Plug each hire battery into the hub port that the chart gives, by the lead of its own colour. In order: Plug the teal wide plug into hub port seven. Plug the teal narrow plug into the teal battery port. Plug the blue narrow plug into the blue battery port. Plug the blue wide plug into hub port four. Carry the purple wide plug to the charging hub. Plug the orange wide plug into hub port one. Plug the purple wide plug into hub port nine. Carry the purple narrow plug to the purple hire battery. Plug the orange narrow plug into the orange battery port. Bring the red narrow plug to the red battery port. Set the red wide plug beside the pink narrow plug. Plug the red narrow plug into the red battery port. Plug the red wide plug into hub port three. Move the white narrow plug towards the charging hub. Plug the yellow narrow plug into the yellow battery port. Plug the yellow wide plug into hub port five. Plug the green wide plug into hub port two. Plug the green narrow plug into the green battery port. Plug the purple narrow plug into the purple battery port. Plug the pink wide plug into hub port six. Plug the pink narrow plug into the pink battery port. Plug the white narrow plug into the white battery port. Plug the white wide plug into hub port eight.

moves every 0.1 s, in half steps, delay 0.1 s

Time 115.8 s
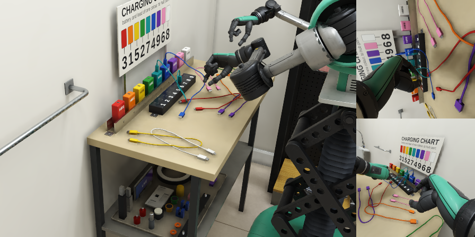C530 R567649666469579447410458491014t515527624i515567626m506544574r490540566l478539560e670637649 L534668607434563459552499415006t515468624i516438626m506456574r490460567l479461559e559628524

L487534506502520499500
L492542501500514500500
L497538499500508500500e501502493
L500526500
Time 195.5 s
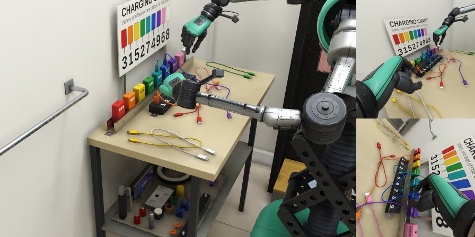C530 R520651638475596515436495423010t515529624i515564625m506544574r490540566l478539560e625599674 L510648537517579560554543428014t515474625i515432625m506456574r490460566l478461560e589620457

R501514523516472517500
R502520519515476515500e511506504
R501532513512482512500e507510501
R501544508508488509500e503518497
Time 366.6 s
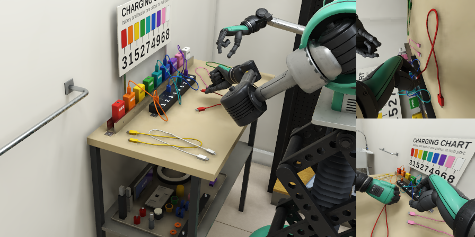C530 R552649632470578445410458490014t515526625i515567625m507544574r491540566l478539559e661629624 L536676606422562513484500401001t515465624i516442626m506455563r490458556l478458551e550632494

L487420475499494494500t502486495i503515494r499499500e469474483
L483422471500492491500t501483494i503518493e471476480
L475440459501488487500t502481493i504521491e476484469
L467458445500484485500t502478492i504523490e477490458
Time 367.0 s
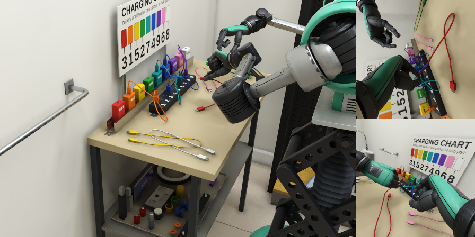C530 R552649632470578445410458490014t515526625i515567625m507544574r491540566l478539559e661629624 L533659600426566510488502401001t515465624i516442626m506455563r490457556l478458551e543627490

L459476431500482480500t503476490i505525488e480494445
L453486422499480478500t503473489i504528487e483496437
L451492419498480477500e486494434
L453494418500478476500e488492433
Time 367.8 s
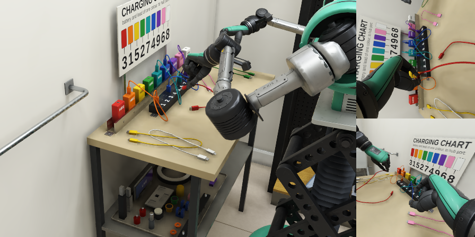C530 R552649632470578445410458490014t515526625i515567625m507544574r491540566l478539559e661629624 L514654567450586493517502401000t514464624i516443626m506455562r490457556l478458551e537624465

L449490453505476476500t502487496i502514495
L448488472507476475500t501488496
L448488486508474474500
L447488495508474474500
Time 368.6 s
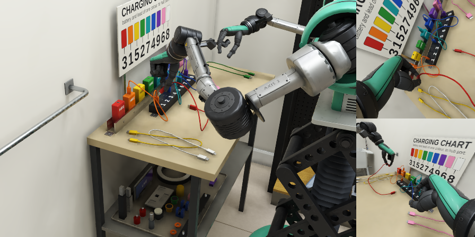C530 R552649632470578445410458490014t515526625i515567625m507544574r491540566l478539559e661629624 L494650557488599493551500414001t515465624i516442626m506455562r490456556l478458551e536621460

L447490495516474478500
L449490494517476479500
L449490494518476481500
L449490494520474480500e495492504
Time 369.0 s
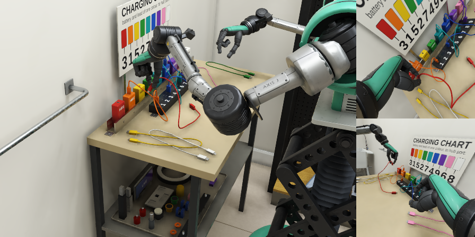C530 R552649632470578445410458490014t515526625i515567625m507544574r491540566l478539559e661629624 L485648557503600503565500424001t515465624i516442626m506455562r490456556l478458551e535620462

L449490494520474480500
L448490492520474480500
L451492493521474482500
L451490493522474486500
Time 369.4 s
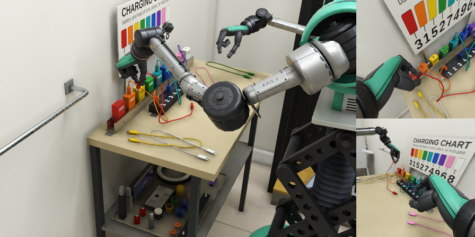C530 R552649632470578445410458490014t515526625i515567625m507544574r491540566l478539559e661629624 L473646556517596521579499439001t515465624i516442626m506455562r490456556l478458551e534619464

L453490492523474488500
L453492492525474487500
L456496493523474488500
L460502494521476488500
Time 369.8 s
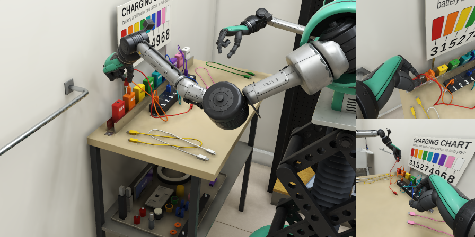C530 R552649632470578445410458490014t515526625i515567625m507544574r491540566l478539559e661629624 L463644555521589541589499455001t515465624i516442626m506455562r490456556l478458551e534619466

L469514494517482490500
L481530495512486493500
L490542498507490497500
L497546499506494499500
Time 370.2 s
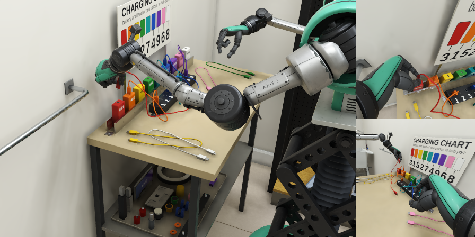C530 R552649632470578445410458490014t515526625i515567625m507544574r491540566l478539559e661629624 L457648554521582553594497466001t515465624i516442626m506455562r490456556l478458551e535621467

L500538500504496498500
L500524500
L502510499500498500500
L502504499
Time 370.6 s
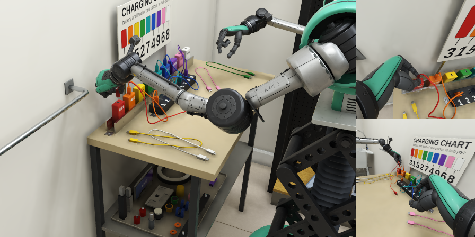C530 R552649632470578445410458490014t515526625i515567625m507544574r491540566l478539559e661629624 L457655554521581555595497468001t515465624i516442626m506455562r490456556l478458551e537624467

hold
hold
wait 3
L498504501506514504500
L498508501510524509500
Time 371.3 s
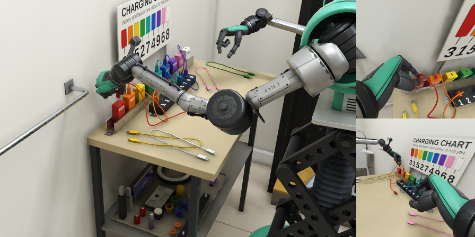C530 R552649632470578445410458490014t515526625i515567625m507544574r491540566l478539559e661629624 L457655554520581555595498469001t515465624i516442626m506455562r490456556l478458551e537624467

L498508501508516508500
Lt502484495i503517494
Lt502487496i503514495
hold
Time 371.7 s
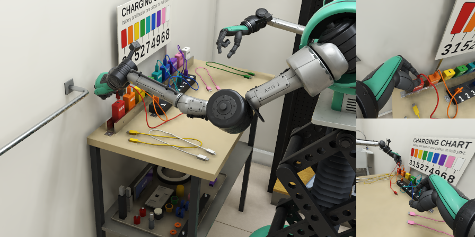C530 R552649632470578445410458490014t515526625i515567625m507544574r491540566l478539559e661629624 L457656555523579557591503459001t515465624i516442626m506455562r490456556l478458551e537624468

hold
hold
hold
L501504497500492496500
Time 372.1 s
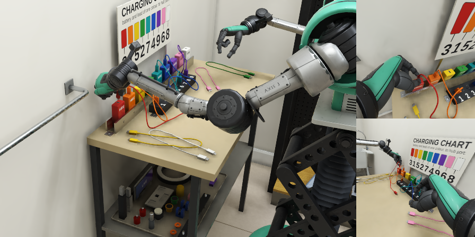C530 R552649632470578445410458490014t515526625i515567625m507544574r491540566l478539559e661629624 L457656555523579557591503459001t515465624i517442626m506455562r490456556l478458551e537624468

L501508497501484493500
L501510497
L501510497
L499510498499502498500
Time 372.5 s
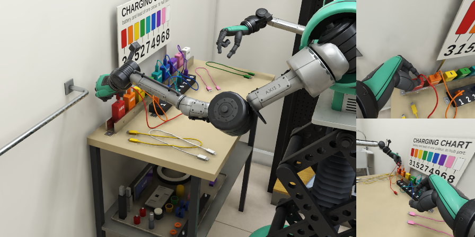C530 R552649632470578445410458490014t515526625i515567625m507544574r491540566l478539559e661629624 L457658554521578559594501465001t515465624i517442626m506455562r490456556l478458551e538625467

L500508500499506498500
L501510502500506500500
L502512504500506500500t502484495i501516493
L502512504t502482494i502519492
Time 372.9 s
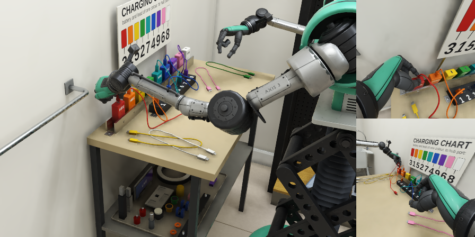C530 R552649632470578445410458490014t515526625i515567625m507544574r491540566l478539559e661629624 L457659554523578558593500463001t516465625i517443626m506455562r490456556l478458551e538625468

L502512499497504499500t502479492i503521491
R498500501 Lt502476491i504523490
Lt502474489i504525488
Lt502473488i504527487
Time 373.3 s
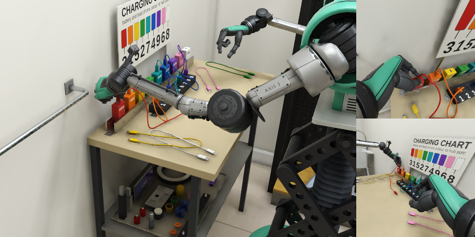C530 R552649632469578445410458490014t515526625i515567625m507544574r491540566l478539559e661629624 L457659554524578558592500460001t516465625i517443626m506455562r490456556l478458551e538625469

Li504527487
Lt502474489
hold
hold
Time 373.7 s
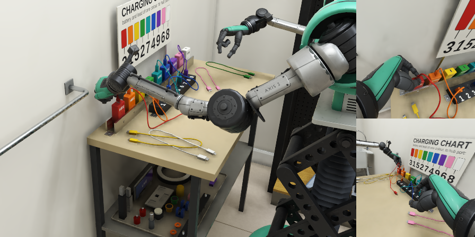C530 R552649632470578445410458490014t515526625i515567625m507544574r491540566l478539559e661629624 L457659554525578558592500460001t516465624i517443626m506455562r490456556l478458551e538625469

L498506501500498500500
L495504502500496500500
L496506502
L498510501497502499500
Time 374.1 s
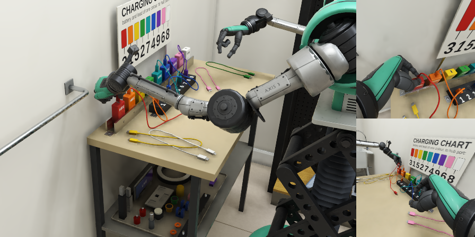C530 R552649632470578445410458490014t515526625i515567625m507544574r491540566l478539559e661629624 L457659555524578558592501462001t516465624i516443625m506455562r490456556l478458551e538625470

L499512503497504499500
L502514504
L503514501500504500500
L503514497
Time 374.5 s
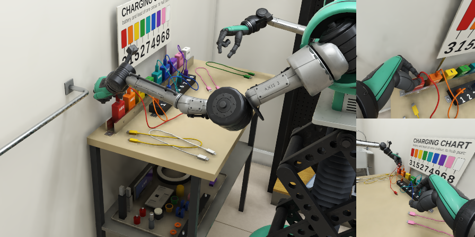C530 R552649632469578445410458490014t515526625i515567625m507544574r491540566l478539559e661629624 L456660555524578558592500461001t517465624i516443625m506455562r490456556l478458551e537624471

hold
L503514501497500499500
hold
L503512501
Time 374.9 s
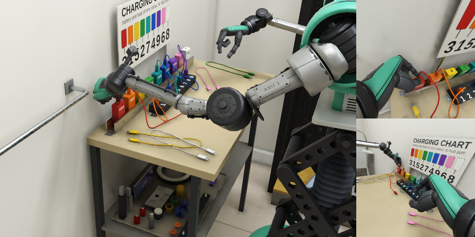C530 R552649632470578445410458490014t515526625i515567625m507544574r491540566l478539559e661629624 L456660555525578558591501459001t517465624i516443625m506455562r490456556l478458551e537624471

hold
hold
Lt500473489
hold
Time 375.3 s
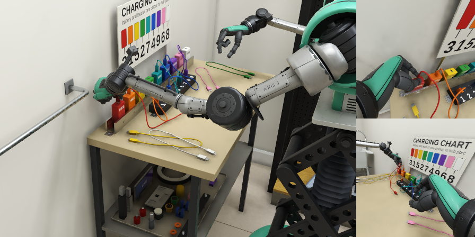C530 R552649632470578445410458490014t515526625i515567625m507544574r491540566l478539559e661629624 L456660555525578558591501459001t517465624i516443625m506455562r490456556l478458551e537624471

hold
hold
L502516495t502464482i507535480
L504518494t502462480i508537477
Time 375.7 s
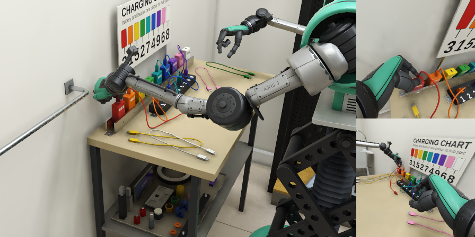C530 R552649632469578445410458490014t515526625i515567625m507544574r491540566l478539559e661629624 L456660555525578558591501459001t517465624i516443625m506455562r490456556l478458551e537624471

L504522498
L506524504i508538477
L506524499
L507526495
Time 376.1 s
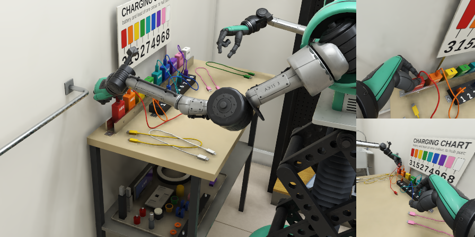C530 R552649632469578446410458490014t515526625i515567625m507544574r491540566l478539559e661629624 L456660555524578558591501460000t517464624i516443625m506455562r490456556l478458551e537624471

L505528498
L507528501
Lt504463480i508538477
L504512498
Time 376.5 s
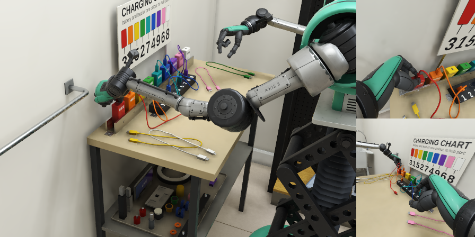C530 R552649632470578445410458490014t515526625i515567625m507544574r491540566l478539559e661629624 L457663555525578558591501460000t515463624i516443626m506455562r490456556l478458551e538625471

hold
hold
hold
hold
hold
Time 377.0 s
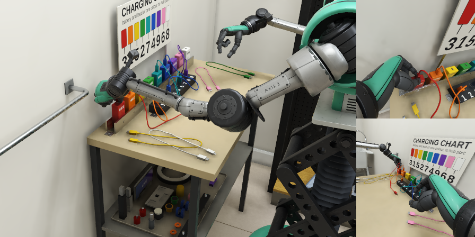C530 R552649632470578445410458490014t515526625i515567625m507544574r491540566l478539559e661629624 L457663555525578558591501459000t515463624i516442626m506455562r490456556l478458551e538625471

L502506499t503480492i504521491
L502500499t500501500i500501500
Li500499500
L502500499t500501500i500499500
L500494496t500501500i500499500
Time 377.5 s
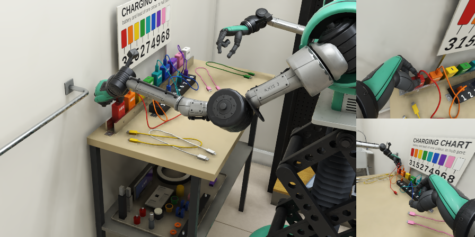C530 R552649632470578445410458490014t515526625i515567625m507544574r491540566l478539559e661629624 L457662555525578557591500459002t515465624i516441626m506455562r490456556l478458551e538625471

L499486494t500502500i500498500
L497474488t500507500i499494499m500501504r500502504l501502502
L495464483t500506500r500501504l501503503
L494450476t500504500i499497499m500501508r500501504l500501504
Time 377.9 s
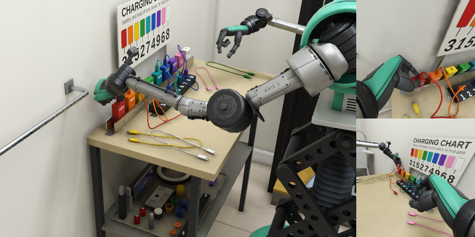C530 R552649632470578445410458490014t515526625i515567625m507544574r491540566l478539559e661629624 L457660553525578557591500459006t515468624i515438626m506455563r490457556l478459551e537624469

L496436471m500500505r500503504l500501504
L498428466i500501500m500500503r500503504e490480463
L503430462m500500502r500502504l501500502
L526452456501504502500m500500502l501500502
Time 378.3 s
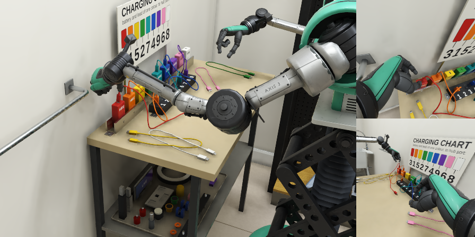C530 R552649632470578445410458490014t515526625i515567625m507544574r491540566l478539559e661629624 L456647547525578557591500459012t515472624i515434625m506456570r490460562l478461556e536622463

L551476451502506504500m500500502
L576500449502508505500m500500502r500499501l500500502
L590512447505510507500m500500502r500499501
L597520446505512507500r500499501
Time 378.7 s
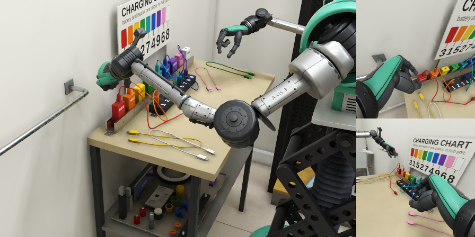C530 R552649632470578445410458490014t515526625i515567625m507544574r491540566l478539559e661629624 L463641539524579557590503457011t515472624i515434625m507457572r490461565l479461558e541624449

L597520446503512507500
L595520447503510507500
L589518450505510507500
L570514460504508505500
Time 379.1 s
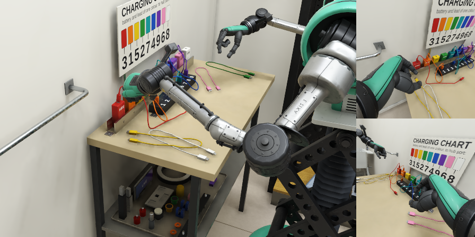C530 R552649632470578445410458490014t515526625i515567625m507544574r491540566l478539559e661629624 L485645526523579557586510451011t515472624i515435625m507457574r490460566l478461559e555626429

L549510472502506504500e534480454
L525506487501504502500e516486476
hold
L500500500
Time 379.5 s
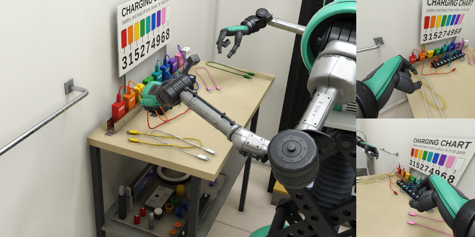C530 R552649632470578445410458490014t515526625i515567625m507544574r491540566l478539559e661629624 L496647520523579557584514447011t515472624i515435625m507457574r490460566l478461559e563622419

hold
hold
hold
hold
L488498507t500502500i500498500
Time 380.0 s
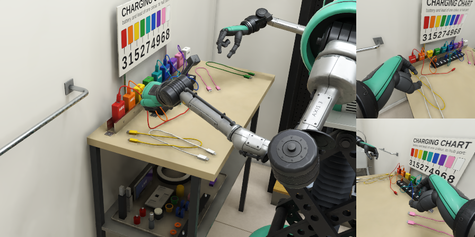C530 R552649632470578445410458490014t515526625i515567625m507544574r491540566l478539559e661629624 L496647520523579557584514447011t515472624i515435625m507457574r490460566l478461559e563622419

L473496518499498498500
L452494534499496498500
L434494549498492496500
L421492559498492495500
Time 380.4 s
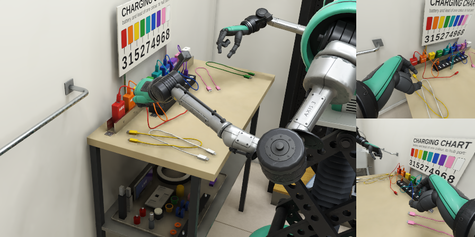C530 R552649632470578446410458490014t515526625i515567625m507544574r491540566l478539559e661629624 L489646525523578557585513449014t515474624i515433625m507457574r490460566l478461559e559625424

L414490562498490495500
L412490563497490497500
L412492563497490497500
L416496561498490496500
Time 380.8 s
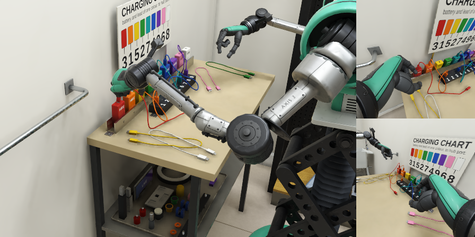C530 R552649632470578446410458490014t515526625i515567625m507544574r491540566l478539559e661629624 L471645538523579557588508454014t515474624i515433625m507457574r490460566l478461559e546627443

L424500555498490496500
L442512541498492496500
L461522526497494499500
L481526511
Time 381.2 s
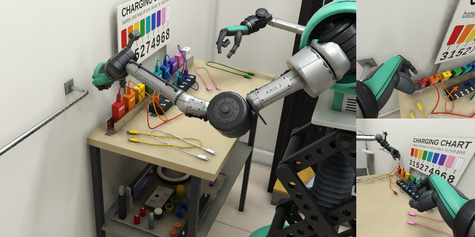C530 R552649632470578446410458490014t515526625i515567625m507544574r491540566l478539559e661629624 L457646549523578558591504458014t515474624i515433625m507457574r490460566l478461559e537623461

L494520501500496500500
L499512498
hold
L500502500
